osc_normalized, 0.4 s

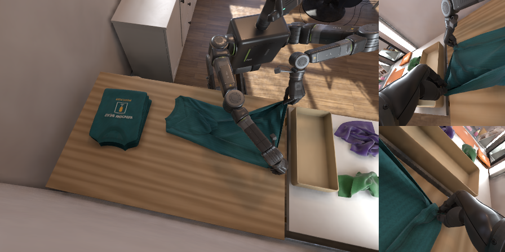R 679 -70 20, -6 -13 -99, 38 91 -14, 0, tips 14 40 124, 22 51 126, 3 49 127, -13 47 121, -27 49 109. L 392 69 166, 0 0 -100, -100 4 0, 0, tips 16 -42 125, 22 -53 126, 2 -47 125, -13 -47 121, -27 -49 109. Base. Camera 805 -544 1070, -39 8 -92, 22 97 -1

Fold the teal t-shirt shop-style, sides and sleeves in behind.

[0.000, 0.002, 0.000, 0.000, 0.000, 0.000, 1.00, 0.000, 0.000, 0.000, 0.000, 0.000, 0.000, 0.000, 0.000, 0.000, 0.000, 0.000, 0.000, 0.000, 0.000, 0.000, 0.039, -0.079, 0.129, -0.003, -0.012, -0.168, 1.00, 0.000, 0.000, 0.000, 0.000, 0.000, 0.000, 0.000, 0.000, 0.000, 0.000, 0.000, 0.000, 0.000, 0.000, 0.000, 0.000, 0.000, 0.000]
